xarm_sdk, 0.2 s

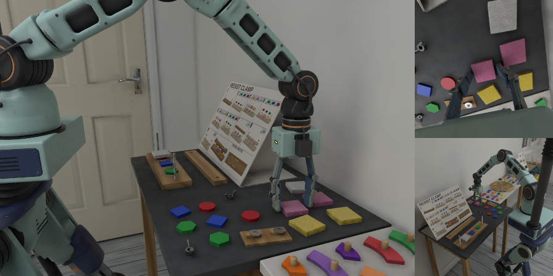R 623 -25 28, 0 0 -100, 100 10 0, 70. Base. Camera 355 -714 386, 9 96 -26, 99 -10 -3
arm.set_servo_cartesian([623.2, -25.0, 27.9, 179.9, -0.2, 95.6])
arm.set_gripper_position(433)
base.move(0.0, 0.0, 0.0)

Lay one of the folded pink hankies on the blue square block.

arm.set_servo_cartesian([623.3, -25.0, 26.2, 179.9, -0.2, 95.6])
base.move(-0.1, 0.0, 0.0)
